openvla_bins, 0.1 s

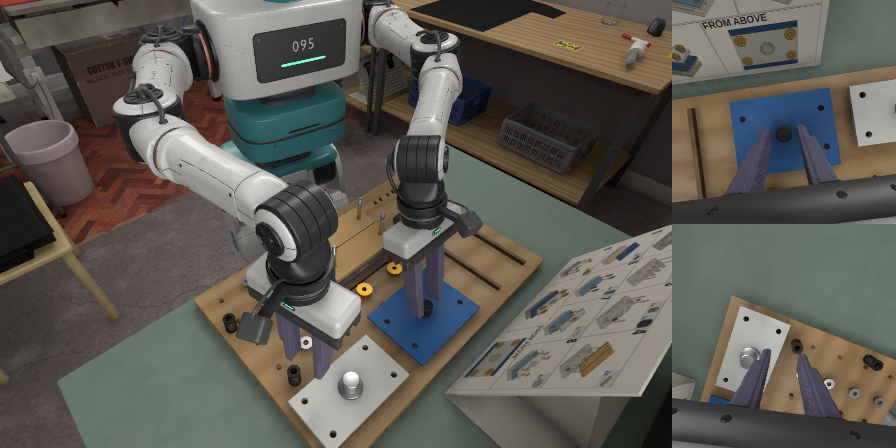R -39 184 554, -1 72 69, -83 -39 40, 38. L 149 127 675, 15 82 55, -74 46 -50, 38. Base. Camera 619, 1 -72 -69

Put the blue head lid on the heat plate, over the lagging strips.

128 128 128 128 128 128 75 128 130 130 128 128 128 76 128 128 128
